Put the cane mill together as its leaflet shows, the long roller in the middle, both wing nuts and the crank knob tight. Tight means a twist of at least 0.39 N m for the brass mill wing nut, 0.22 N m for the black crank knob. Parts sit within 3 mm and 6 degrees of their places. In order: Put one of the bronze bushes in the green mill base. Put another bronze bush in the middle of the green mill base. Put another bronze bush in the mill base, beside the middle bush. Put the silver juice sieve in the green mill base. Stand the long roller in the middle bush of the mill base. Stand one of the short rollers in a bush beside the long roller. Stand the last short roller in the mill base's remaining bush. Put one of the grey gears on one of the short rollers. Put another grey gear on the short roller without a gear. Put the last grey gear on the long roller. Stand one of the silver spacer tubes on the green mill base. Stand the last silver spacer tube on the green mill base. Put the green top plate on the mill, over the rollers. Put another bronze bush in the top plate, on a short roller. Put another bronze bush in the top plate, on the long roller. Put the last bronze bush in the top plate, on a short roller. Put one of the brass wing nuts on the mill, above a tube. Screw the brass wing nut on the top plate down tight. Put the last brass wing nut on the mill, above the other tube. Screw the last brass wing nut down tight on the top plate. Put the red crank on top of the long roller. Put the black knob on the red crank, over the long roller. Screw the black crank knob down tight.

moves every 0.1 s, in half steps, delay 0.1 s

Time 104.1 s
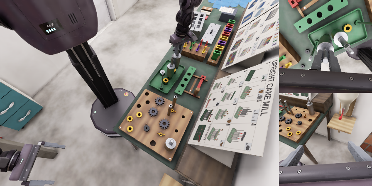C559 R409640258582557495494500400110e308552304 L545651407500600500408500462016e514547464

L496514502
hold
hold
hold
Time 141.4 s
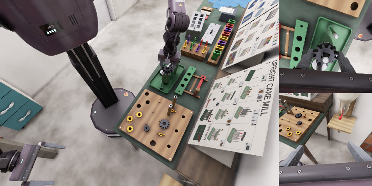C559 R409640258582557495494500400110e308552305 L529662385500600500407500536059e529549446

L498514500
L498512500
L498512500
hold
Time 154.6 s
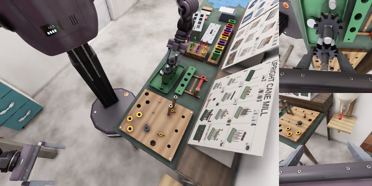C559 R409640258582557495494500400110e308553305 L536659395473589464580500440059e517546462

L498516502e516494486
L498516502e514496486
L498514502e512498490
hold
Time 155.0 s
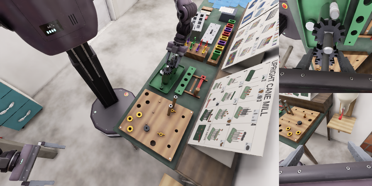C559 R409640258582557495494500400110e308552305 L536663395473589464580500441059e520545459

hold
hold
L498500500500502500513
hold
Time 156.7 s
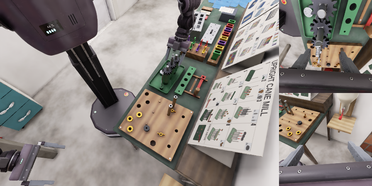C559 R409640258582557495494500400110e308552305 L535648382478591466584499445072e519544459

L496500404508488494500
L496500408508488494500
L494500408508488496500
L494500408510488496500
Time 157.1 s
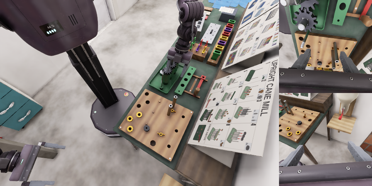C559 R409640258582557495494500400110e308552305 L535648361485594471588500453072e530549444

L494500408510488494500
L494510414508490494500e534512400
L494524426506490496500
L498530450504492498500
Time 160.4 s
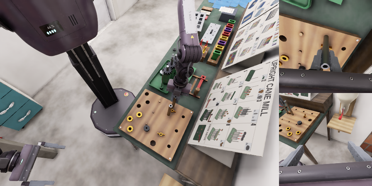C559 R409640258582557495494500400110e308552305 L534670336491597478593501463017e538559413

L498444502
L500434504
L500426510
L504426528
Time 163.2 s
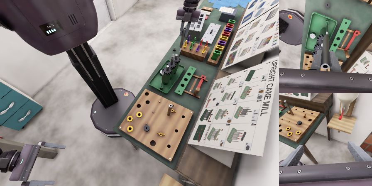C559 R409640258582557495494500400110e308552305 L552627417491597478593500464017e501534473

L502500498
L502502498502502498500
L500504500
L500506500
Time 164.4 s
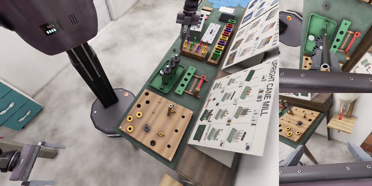C559 R409640258582557495494500400110e308552305 L552632416491597479593500463017e503535472

L498508502
L498506500
L498506500
L498508502
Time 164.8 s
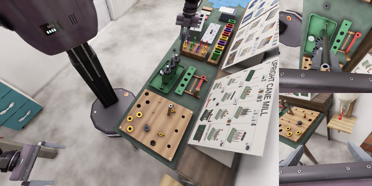C559 R409640258582557495494500400110e308552305 L552634416491597479593500463017e504535471

L500508502
L502506500
L500504500
L498504500
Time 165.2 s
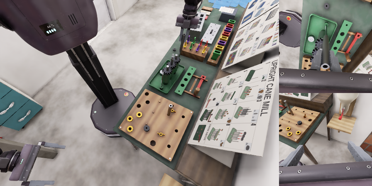C559 R409640258582557495494500400110e308552304 L552636416491597479593501463017e505535471

L496502502
L492502506
hold
hold
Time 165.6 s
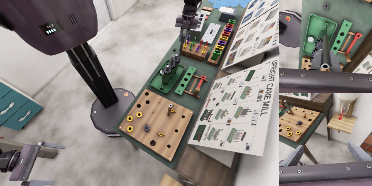C559 R409640258582557495494500400110e308552304 L552637417492597478593499463017e504535471

L500498500
L504498498
hold
L500500500
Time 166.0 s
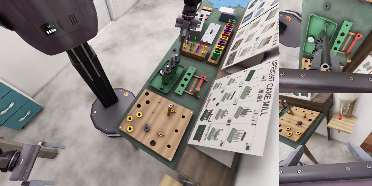C559 R409640258582557495494500400110e308552305 L552637416491597479593501463017e505535470

L498502502
L498504502
hold
hold
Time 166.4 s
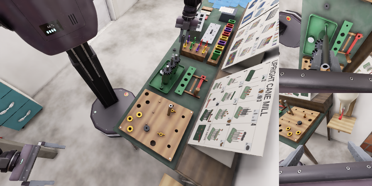C559 R409640258582557495494500400110e308552304 L552638417491597479593500463017e505535470

hold
L498508500
L498522500e508512496
L498544502e516518490
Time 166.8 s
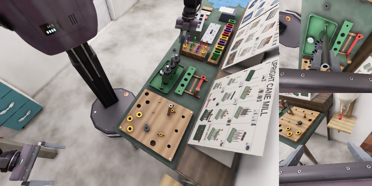C559 R409640258582557495494500400110e308552305 L552641416491597479593500463017e506536470

L500560500
L500570500
L498572500
L498570500498500500500
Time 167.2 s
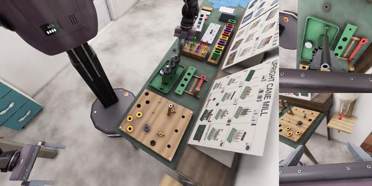C559 R409640258582557495494500400110e308552305 L552656416491597479593500463017e512540466

L498566500
L498552500
L498536500
L498524500
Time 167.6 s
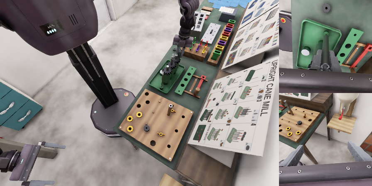C559 R409640258582557495494500400110e308552305 L552669416491597478593500463017e518543460

L498516500e508512492
L498506500
hold
hold
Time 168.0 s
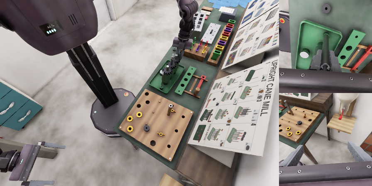C559 R409640258582557495494500400110e308552305 L552671416491597478593500463017e519544459

hold
L500502500500500500514
hold
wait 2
L498498502
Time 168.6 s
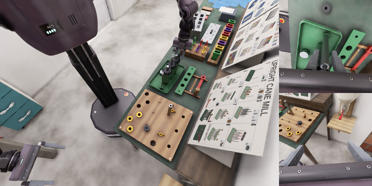C559 R409640258582557495494500400110e308552305 L552671416491597478593500463031e520544459

hold
L498488502
L498472502
L498454502
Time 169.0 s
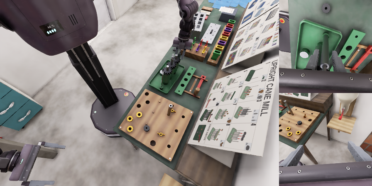C559 R409640258582557495494500400110e308552305 L552669416491597478593500463031e518543461

L498440502
L498430500
L498424498e466488528
L500418486
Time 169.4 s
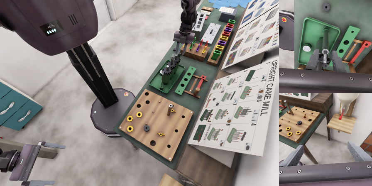C559 R409640258582557495494500400110e308552305 L552656416491597478593500463031e511539467

L504414470
L500434444
L492472416
L484500400
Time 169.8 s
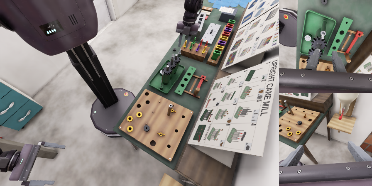C559 R409640258582557495494500400110e308552305 L553640407492597478593500463031e511539466

L476508396
L470508398
L466508402
L462508402
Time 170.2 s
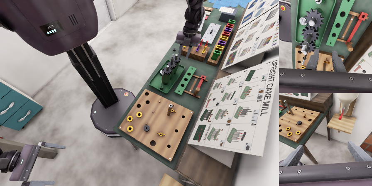C559 R409640258582557495494500400110e308552305 L548642384491597478593500463031e522543457

L464508402
L464510402
L464510402
L464508402
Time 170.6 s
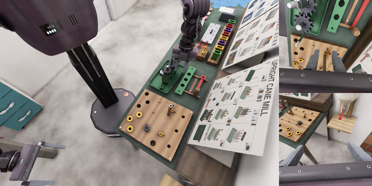C559 R409640258582557495494500400110e308552305 L540645362491597478593500463031e531549442

L464508404e534522414
L464510404e530516404
L464510402e522520404
L466518408e514524404
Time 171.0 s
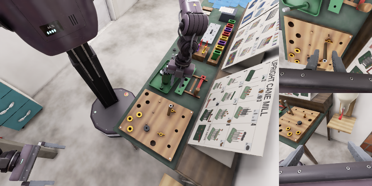C559 R409640258582557495494500400110e308552305 L532647340491597478593500463031e538554422

L466530418
L476534438
L488534470
L498524494
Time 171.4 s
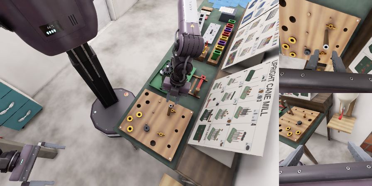C559 R409640258582557495494500400110e308552305 L526654323491597479593500463031e538558407

L500510504
hold
hold
hold
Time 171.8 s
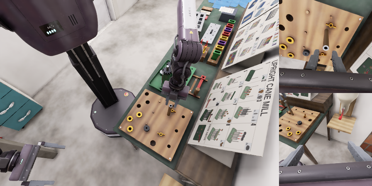C559 R409640258582557495494500400110e308552305 L526656324491597478593500463031e538559407

L500514502
L500532502
L500552502
L500560504
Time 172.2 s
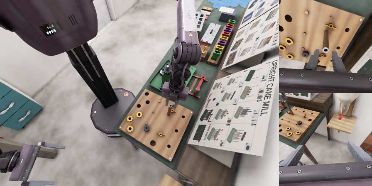C559 R409640258582557495494500400110e308552305 L526661323491597478593500463031e537562405

L500550504
L500532502
L500514502
hold
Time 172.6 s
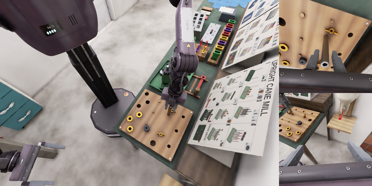C559 R409640258582557495494500400110e308552305 L526671324491597478593500463031e537565403

hold
L498500502500500500477
hold
hold
L500498502
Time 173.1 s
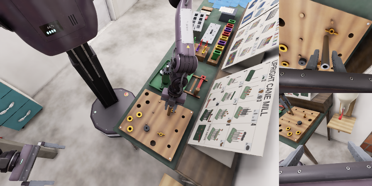C559 R409640258582557495494500400110e308552305 L526671324491597478593500463019e536565403

hold
hold
L500496502
L500482502
L500464502
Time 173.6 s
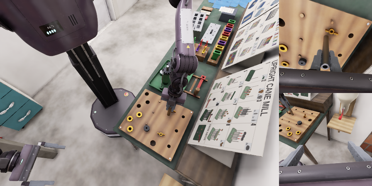C559 R409640258582557495494500400110e308552305 L526670324491597478593500463017e537565404

L500450502
L498438502
L498428508
L498422516500502500500
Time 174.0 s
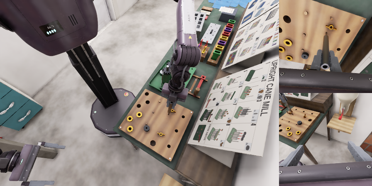C559 R409640258582557495494500400110e308552305 L526657324491597478593500463017e538560408

L494422538500506500500
L492428562500508500500
L490438580500512500500
L488448590500514500500
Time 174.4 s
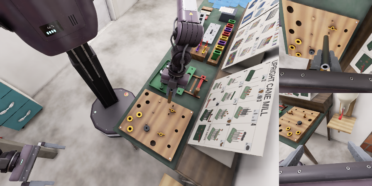C559 R409640258582557495494500400110e308552305 L524642336490597479590499457017e538553422

L488454592500514502500
L488456592500514502500
L488456594500514500500
L486456592500514500500
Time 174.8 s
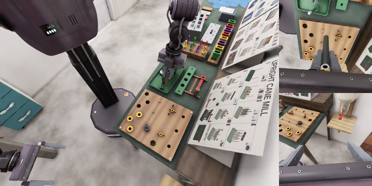C559 R409640258582557495494500400110e308552305 L522632356488597479586499448017e531548443

L486458590502514500500
L488466582502512500500e454492570
L492490554500508502500
L496510524500504502500
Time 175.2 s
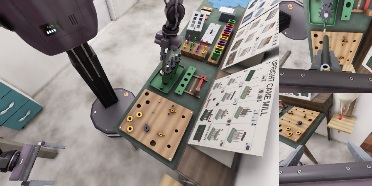C559 R409639258582557495494500400110e308552305 L519625372486597480581499441017e521545458

L500512510
hold
L500498502
hold
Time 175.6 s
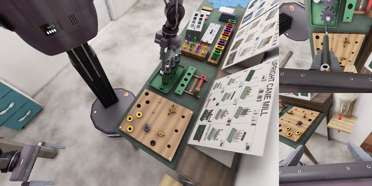C559 R409640258582557495494500400110e308552305 L520627373486597481580500441017e520545458

hold
hold
L500500500
L502502498500502500500
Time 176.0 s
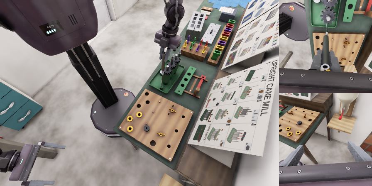C559 R409640258582557495494500400110e308552305 L520627373486597481581500441017e520545458

L502504500
L500506502
L498508502
L498508502
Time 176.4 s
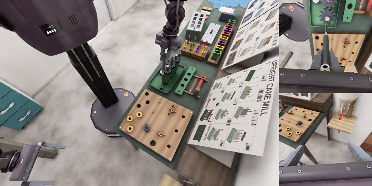C559 R409640258582557495494500400110e308552305 L520629373486597481580500440017e521545457

L500508502
L500508502
L500508502
L498508502
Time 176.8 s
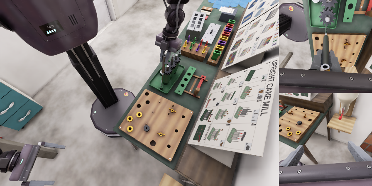C559 R409640258582557495494500400110e308552305 L520631373486597481580500440017e521545457

L498508502
L498506502
L498506502
L500508502
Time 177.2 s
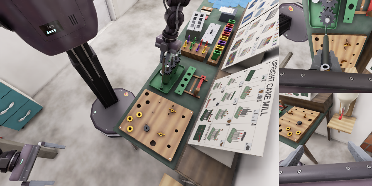C559 R409640258582557495494500400110e308552305 L520633373486597481580500440017e522545456

L500508502
L498508502
L500508502
L502508500
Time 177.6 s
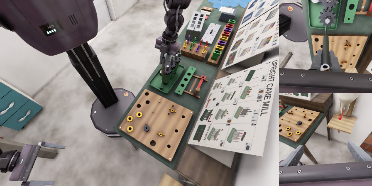C559 R409640258582557495494500400110e308552305 L520636373486597481580500440017e522545456

L502506500
L500504500
L498502502
L494500504
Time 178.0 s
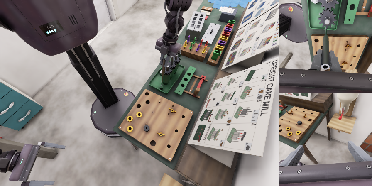C559 R409640258582557495494500400110e308552305 L520637373485597482580501440017e523545455

L492498506
hold
L498498502
L502500500
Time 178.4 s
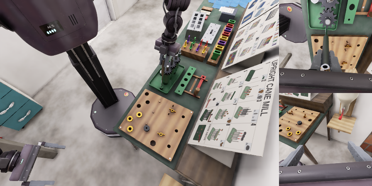C559 R409640258582557495494500400110e308552305 L520637373486597481580500440017e522545456

L504500498
L502500498
L498502502
L498504502
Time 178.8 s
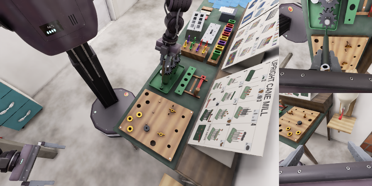C559 R409640258582557495494500400110e308552305 L520638373485597482580501440017e523545455

L498502502
hold
hold
L498510502
L500524502
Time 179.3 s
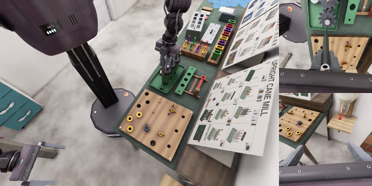C559 R409640258582557495494500400110e308552305 L520639373486597481580500440017e523545455

L500544502
L500560502
L498568500
L500572500
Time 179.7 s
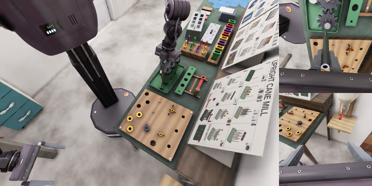C559 R409640258582557495494500400110e308552305 L520650373485597481580500440017e526547450

L500570500
L500566500500500498500
L500552500
L500538500
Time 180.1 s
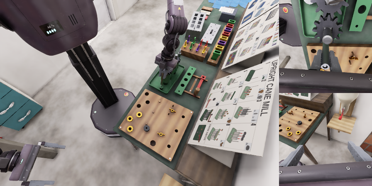C559 R409640258582557495494500400110e308552305 L520666373486597482580500440017e530551443

L500524500
L500516500
hold
L500502500
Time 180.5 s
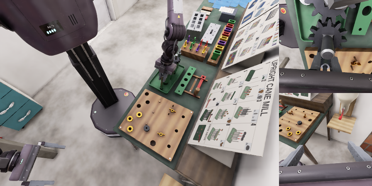C559 R409640258582557495494500400110e308552305 L520671373486597481580500440017e531552441

hold
hold
L500498502
hold
hold
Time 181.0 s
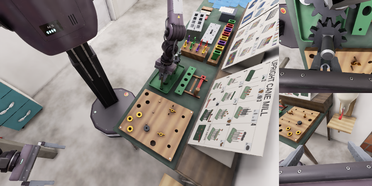C559 R409640258582557495494500400110e308552305 L520671373486597481580500440017e531552441

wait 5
L498498502500500500540
L498498502500500500540
L498498502500500500540
L500498502500500500540
L500500502500500500532
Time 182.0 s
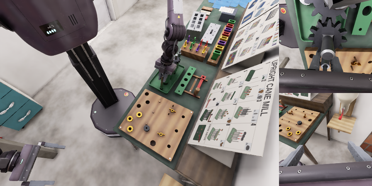C559 R409640258582557495494500400110e308552305 L520671373486597481580500440036e531552441

hold
hold
hold
L498496502
